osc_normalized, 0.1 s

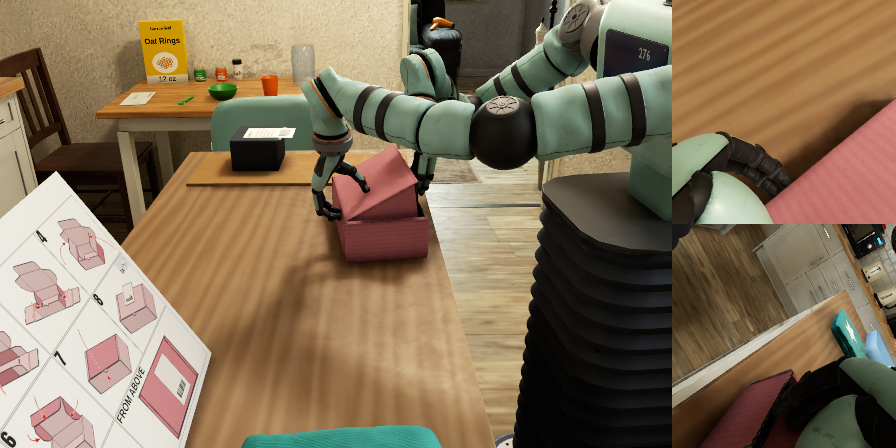R 411 -85 958, 22 1 -98, -3 100 0, 39, tips 13 13 104, 17 65 105, 3 65 105. L 533 -48 947, -63 -22 -75, -76 -2 64, 52, tips 14 -8 104, 18 -71 105, 4 -74 105. Base. Camera 608 932 1363, -5 -90 -42, -100 6 -2

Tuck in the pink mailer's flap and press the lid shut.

[-0.008, 0.000, -0.027, -0.011, -0.051, -0.003, 0.02, 0.000, 0.000, 0.000, 0.000, 0.000, 0.000, 0.008, 0.009, 0.001, 0.000, 0.001, -0.029, 0.000, 0.000, 0.000, 0.00, 0.000, 0.000, 0.000, 0.000, 0.000, 0.000, 0.000, 0.000, 0.000, 0.000, 0.000, 0.000]
